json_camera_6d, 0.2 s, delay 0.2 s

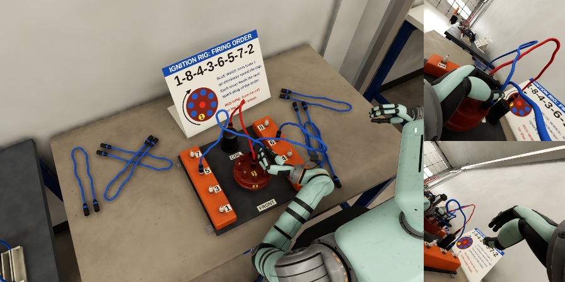R 529 -77 1021, -85 16 50, -51 -51 -70, 22, tips 12 22 104, 20 57 105, 5 57 105. L 174 32 1048, -44 -74 51, 90 -39 21, 2, tips 15 -31 106, 22 -46 107, 6 -46 107. Base. Camera 1052, -3 -56 -83
{"right": {"position": [0.529, -0.077, 1.021], "rotation": [-0.141, 0.847, -0.512, -0.509, -0.506, -0.697], "gripper": 0.022, "thumb": [0.012, 0.022, 0.104], "index": [0.020, 0.057, 0.105], "middle": [0.005, 0.057, 0.105]}, "left": {"position": [0.174, 0.032, 1.048], "rotation": [-0.036, -0.548, -0.836, 0.897, -0.386, 0.215], "gripper": 0.002, "thumb": [0.015, -0.031, 0.106], "index": [0.022, -0.046, 0.107], "middle": [0.006, -0.046, 0.107]}, "base": [0.000, 0.000, 0.000]}

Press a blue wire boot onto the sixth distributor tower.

{"right": {"position": [0.528, -0.078, 1.023], "rotation": [-0.141, 0.846, -0.514, -0.510, -0.507, -0.695], "gripper": 0.022, "thumb": [0.012, 0.022, 0.104], "index": [0.020, 0.057, 0.105], "middle": [0.005, 0.057, 0.105]}, "left": {"position": [0.174, 0.033, 1.052], "rotation": [-0.046, -0.563, -0.825, 0.898, -0.385, 0.213], "gripper": 0.000, "thumb": [0.017, -0.065, 0.088], "index": [0.015, -0.027, 0.098], "middle": [0.004, -0.027, 0.096]}, "base": [0.000, 0.000, 0.000]}
